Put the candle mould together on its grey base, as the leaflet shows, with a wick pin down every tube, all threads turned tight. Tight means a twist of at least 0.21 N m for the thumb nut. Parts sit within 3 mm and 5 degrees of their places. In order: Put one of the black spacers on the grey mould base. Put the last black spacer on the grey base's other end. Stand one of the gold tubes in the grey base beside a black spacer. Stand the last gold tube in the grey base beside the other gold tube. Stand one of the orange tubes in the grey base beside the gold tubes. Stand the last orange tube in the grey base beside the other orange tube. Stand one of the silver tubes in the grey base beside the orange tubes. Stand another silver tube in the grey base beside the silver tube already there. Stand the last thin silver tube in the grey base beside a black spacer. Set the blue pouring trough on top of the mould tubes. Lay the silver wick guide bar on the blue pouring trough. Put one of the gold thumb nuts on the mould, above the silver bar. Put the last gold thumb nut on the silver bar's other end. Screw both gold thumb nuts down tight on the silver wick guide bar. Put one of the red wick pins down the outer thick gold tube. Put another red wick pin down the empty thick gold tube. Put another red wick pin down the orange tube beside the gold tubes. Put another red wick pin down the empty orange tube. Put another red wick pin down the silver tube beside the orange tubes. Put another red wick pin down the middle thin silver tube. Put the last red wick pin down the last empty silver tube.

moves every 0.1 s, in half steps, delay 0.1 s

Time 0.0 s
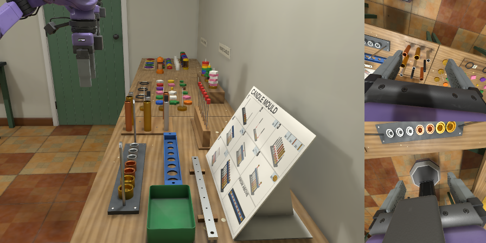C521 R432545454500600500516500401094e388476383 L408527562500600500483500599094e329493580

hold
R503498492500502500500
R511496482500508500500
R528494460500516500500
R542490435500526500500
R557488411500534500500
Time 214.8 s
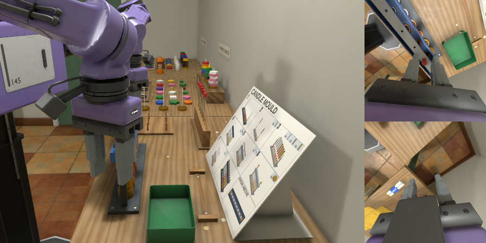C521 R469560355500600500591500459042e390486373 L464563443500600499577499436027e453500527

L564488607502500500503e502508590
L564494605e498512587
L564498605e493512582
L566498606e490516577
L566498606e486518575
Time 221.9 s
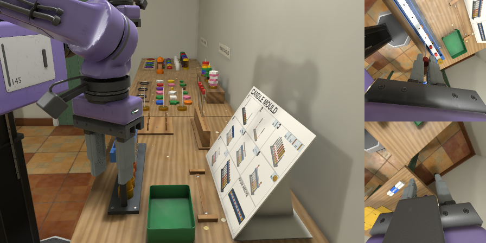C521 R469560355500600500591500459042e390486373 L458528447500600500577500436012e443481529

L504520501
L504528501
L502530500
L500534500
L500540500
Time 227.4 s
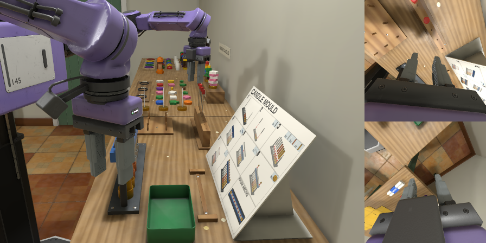C521 R469560355500600500591500459042e390486373 L511560532499600499576500435033e442510579

L549532578e506520499
L532538548
L514534521
L504520503
L498508498
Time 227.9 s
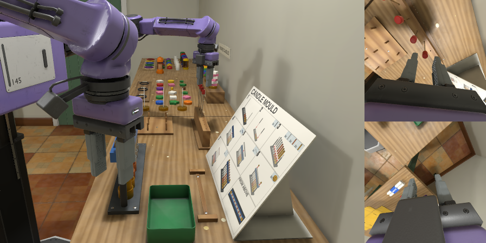C521 R469560355500600500591500459042e390486373 L520568546500600500576500435033e443514580

hold
hold
hold
L500506500
L500516500
L500530500
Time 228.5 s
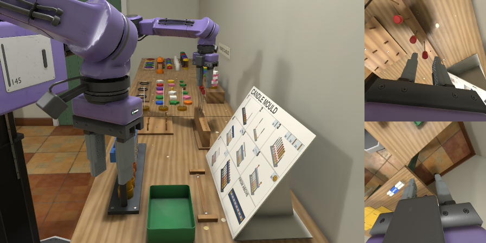C521 R469560355500600500591500459042e390486373 L520568545500600500576500435033e443514580

L500538500500500500490
L500536500
L498526500
L498514500
hold
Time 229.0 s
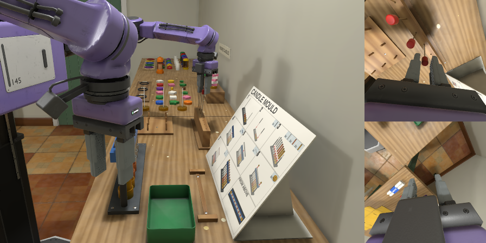C521 R469560355500600500591500459042e390486373 L520576545500600500576500435023e443516580

hold
hold
L500500500500500500482
hold
hold
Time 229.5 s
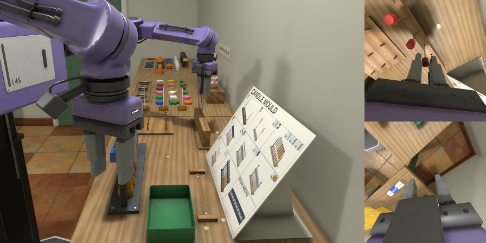C521 R469560355500600500591500459042e390486373 L519576545500600500576500435013e443516580

hold
L500492500
L500480500
L500458498
L500430498
L500406498
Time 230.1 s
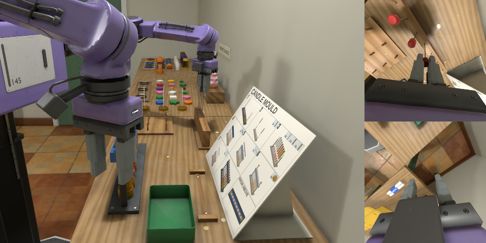C521 R469560355500600500591500459042e390486373 L519573545500600500576500435013e443515580

L497388495e498466491
L486388479e498468491
L469398456e496464491
L453416434
L442434418
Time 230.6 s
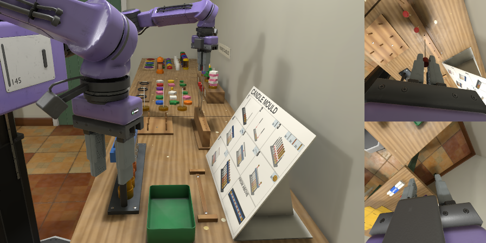C521 R469560355500600500591500459042e390486373 L517550542500600500576499435012e442507578

L433448409
L430458404
L430464404
L430468402e502470476
L429472402e503472474
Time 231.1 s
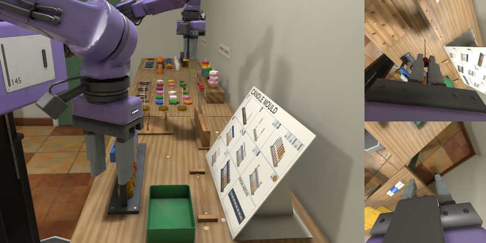C521 R469560355500600500591500459042e390486373 L502537521501600500576500435012e440498576

L429474400e504468468
L429472400e503464462
L429472400e502462456
L429472400e503462450
L429474402
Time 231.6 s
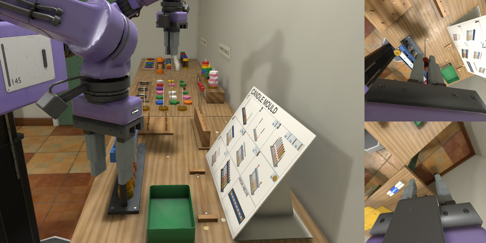C521 R469560355500600500591500459042e390486373 L486530499500600500576500435012e441490568

L429474402
L429476402
L429476400e496466432
L429480400e497470428
L432490404e496476430
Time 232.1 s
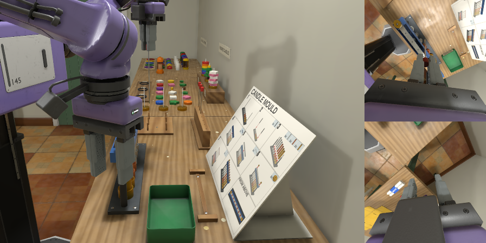C521 R469560355500600500591500459042e390486373 L469524476500600500576500435012e440481553

L439504414
L455518437
L474526465
L492524490
L500516500
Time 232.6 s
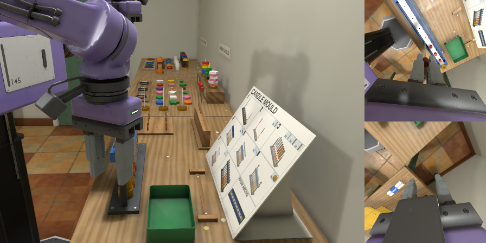C521 R469560354500600500591500459042e390486373 L457526458500600501576500435012e440477540

hold
hold
hold
L502508502
L505520505
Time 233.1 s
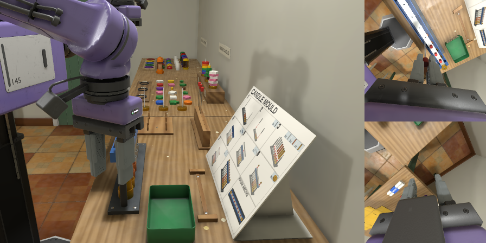C521 R469560355500600500591500459042e390486373 L457528458500600500576500435012e440478540

L505528505
L503532505
L502534502
L500540500e515520507
L500558500e519526506
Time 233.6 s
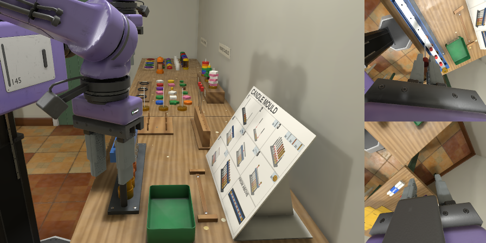C521 R469560355500600500591500459042e390486373 L458534459500600500576500435012e442480541

L500578500e524532504
L500596502e526536503
L500604502e526542501
L498604502498500500500e525542498
L498596500e523540496
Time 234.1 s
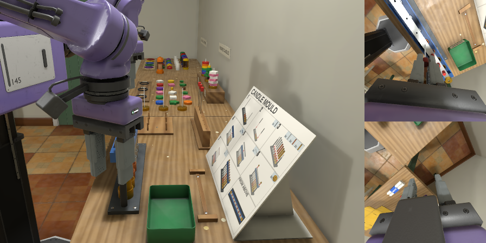C521 R469560355500600500591500459042e390486373 L458552459500600500576500435012e448487541

L500574500e517530495
L500550500e513522496
L500524502
hold
hold
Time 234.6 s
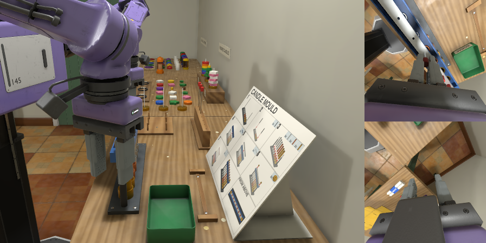C521 R469560355500600500591500459042e390486373 L458568459500600499576500435012e451494541

hold
L500500500
hold
L500504498
L500510498
L500518500
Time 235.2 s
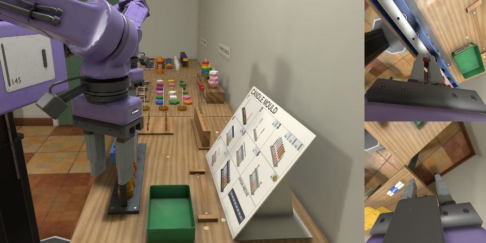C521 R469560355500600500591500459042e390486373 L457569459500600499576500436012e451494541

L500524500
L498526500
L498524500
L500518500
hold
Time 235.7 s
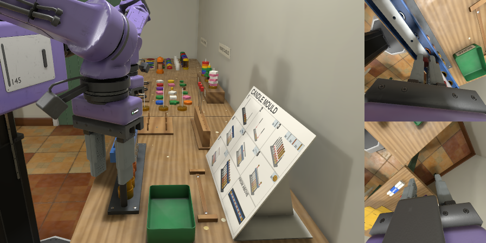C521 R469560355500600500591500459042e390486373 L457574459500600499576500436012e452496540

hold
hold
L500500500500500500515
hold
hold
hold
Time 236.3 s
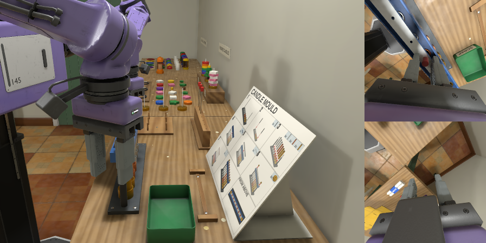C521 R469560355500600500591500459042e390486373 L458575459500600499576500436027e453496540

L500498500
L500488500
L499474504
L507452516e490484523
L520438534e487482540
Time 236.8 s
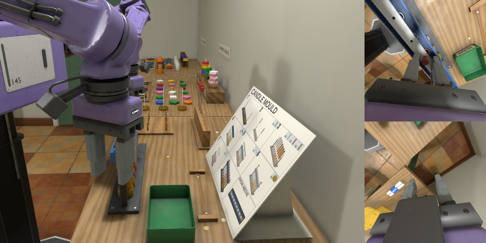C521 R469560355500600500591500459042e390486373 L458573459500600499576500436027e452495540

L538444562e487490563
L552458585e486500579
L561474601e484512587
L564484605502500500503e480518586
L566492606e479522582
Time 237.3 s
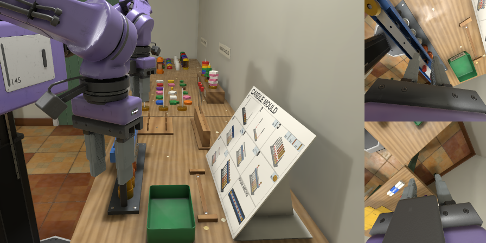C521 R469560355500600500591500459042e390486373 L466562473500600499576499435027e449494555

L566496606e478526575
L566496606e477530571
L564500605
L566500606
L566500606
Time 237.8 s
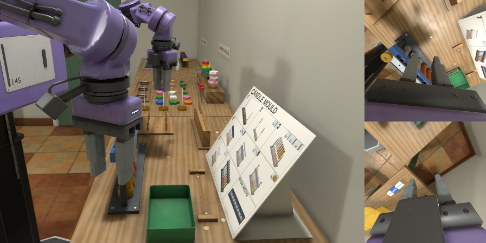C521 R469560355500600500591500459042e390486373 L482560497500600499576500435030e444500572

L566498606
L564498605500500500503
L564498605e482526533
L564500605e487526526
L566502606
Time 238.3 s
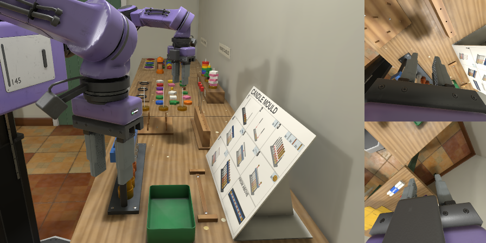C521 R469560355500600500591500459042e390486373 L497560522500600499576500435033e439506582

L564504605
L564508605502498498500
L563512603
L558522592
L549532576
